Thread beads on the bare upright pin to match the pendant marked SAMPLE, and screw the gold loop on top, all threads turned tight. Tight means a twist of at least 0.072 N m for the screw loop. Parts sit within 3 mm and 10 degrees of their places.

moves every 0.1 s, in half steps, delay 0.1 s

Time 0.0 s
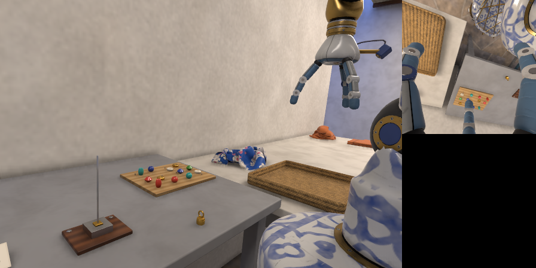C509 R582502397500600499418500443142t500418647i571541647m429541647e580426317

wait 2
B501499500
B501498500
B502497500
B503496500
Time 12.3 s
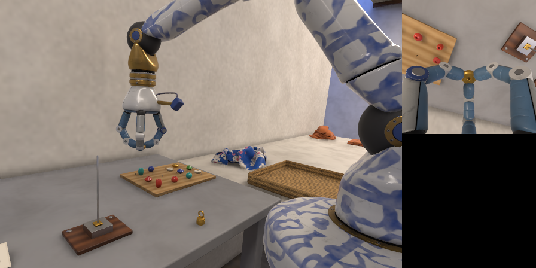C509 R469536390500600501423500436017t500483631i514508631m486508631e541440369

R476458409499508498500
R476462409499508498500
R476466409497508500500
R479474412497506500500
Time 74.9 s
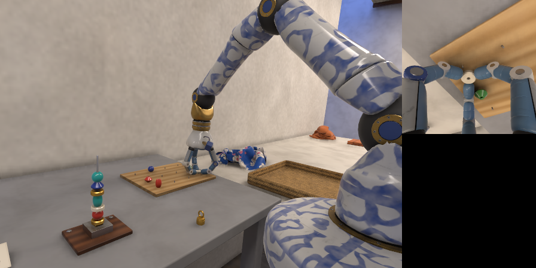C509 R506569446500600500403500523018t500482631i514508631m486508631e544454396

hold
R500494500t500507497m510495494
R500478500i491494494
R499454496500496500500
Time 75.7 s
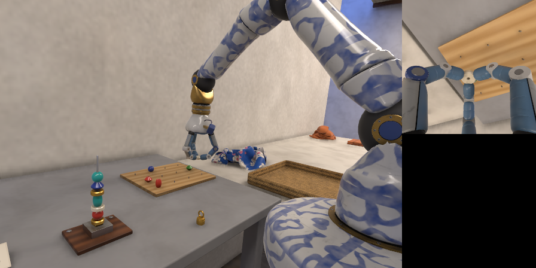C509 R503553440499600500401499511017t500483632i514508631m486508631e548445388

R454462414499476498500
R454468414500476500500
R456468412500478500500
R455468411499478498500
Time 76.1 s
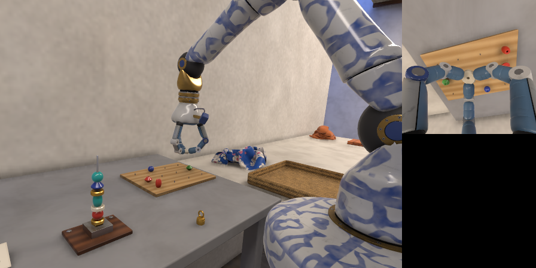C509 R493545421500600501400500494017t500483632i514508631m486508631e548439377

R453468412499476498500
R453470412500476500500
R455468411498478501500
R456468412497478500500
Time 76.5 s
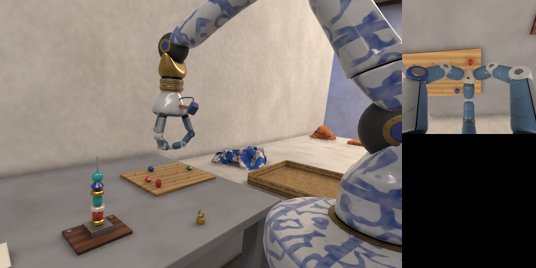C509 R483538401500600501403500476017t500483632i514508631m486508631e548436369

R454468414499476498500
R453468412500476500500
R455470411498478501500
R455472411498478501500
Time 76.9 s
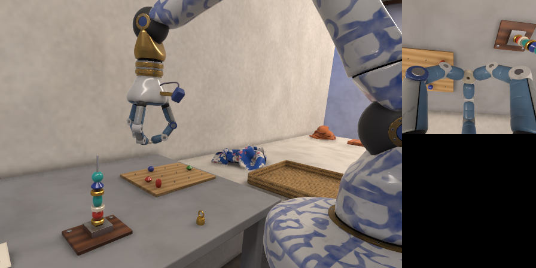C509 R471530380500600500409500458017t500483632i514508631m486508631e546436363

R453476412500476500500
R454480414500478500500
R458486418497482500500
R466496435497486500500
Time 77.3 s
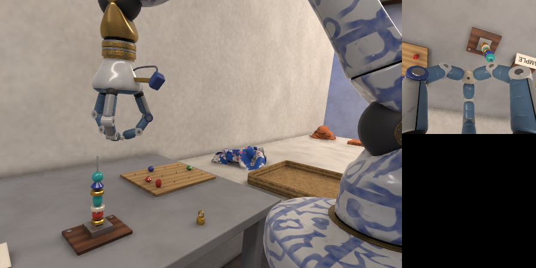C509 R462526363501600500416501445017t500483632i514508631m486508631e540438359

R478506456
R489508476
hold
hold
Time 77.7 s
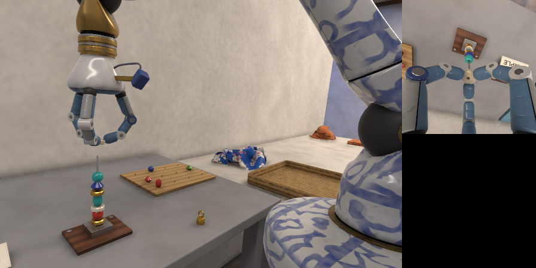C509 R459528357501600500418500443017t500483632i514508631m486508631e537440357

Rt500507494i491494494m509495494
R500500500
R499504498506500495500
R497512500519500485500
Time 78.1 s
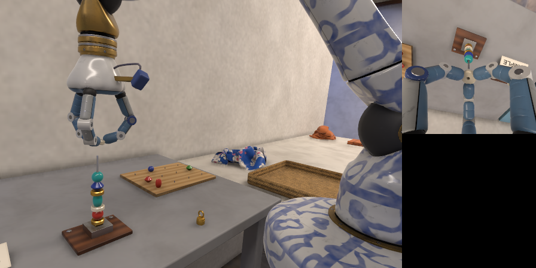C509 R459528357502600501418502443017t500483631i515507631m486507631e536440357

R497518500520500484500
R499518498510500490500
R501516502
R500514500
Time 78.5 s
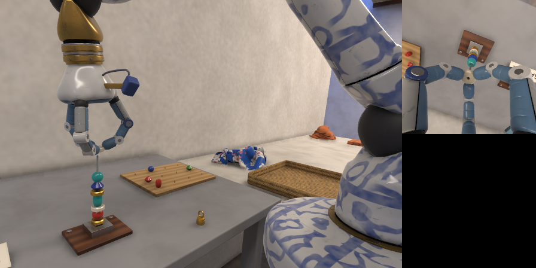C509 R459532357510599510419514444017t500483631i515507631m486507631e531444354

R499518498
R500524500
R500530500
R500530500
